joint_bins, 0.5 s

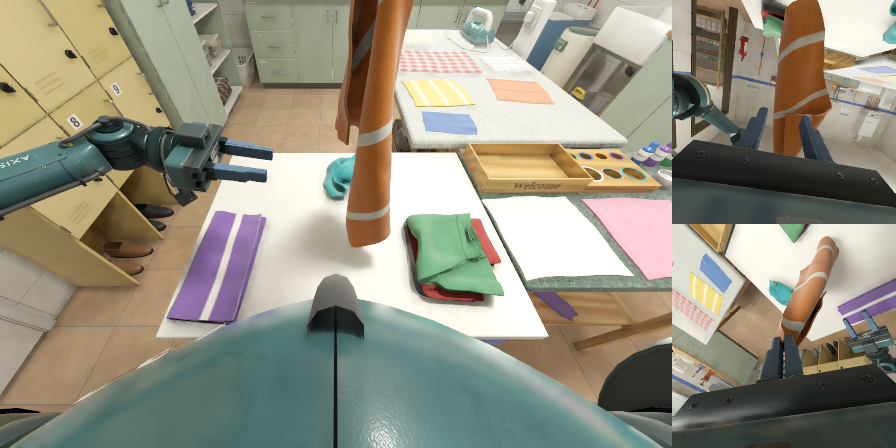R joints 135 22 -85 84 -74 101 5, 450 -68 1342, 46 3 -89, -77 52 -38, 4. L joints 70 66 -78 107 -19 50 -87, 427 118 1084, -1 -99 -17, 100 -1 0, 45. Torso joints 413. Base. Head 0 52. Camera 105 0 1335, 62 0 -78, 0 -100 0

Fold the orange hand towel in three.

128 128 128 128 128 128 128 0 128 128 128 128 128 128 128 105 128 128 128 128 128 128
